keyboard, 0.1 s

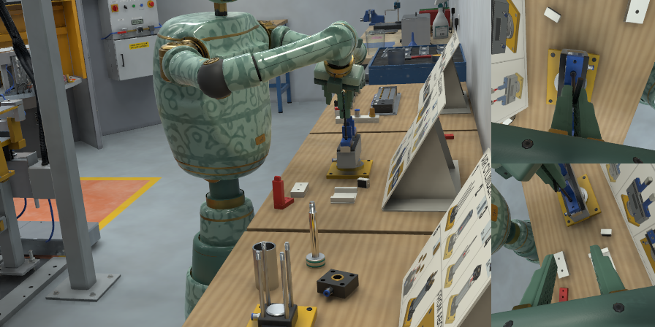R 205 352 1687, 5 79 61, 91 21 -35, 42. L 240 424 1854, 1 100 0, -93 1 36, 5. Base. Camera 610, -2 28 96, 100 9 0

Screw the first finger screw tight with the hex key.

L> d1 r6 q2 x5
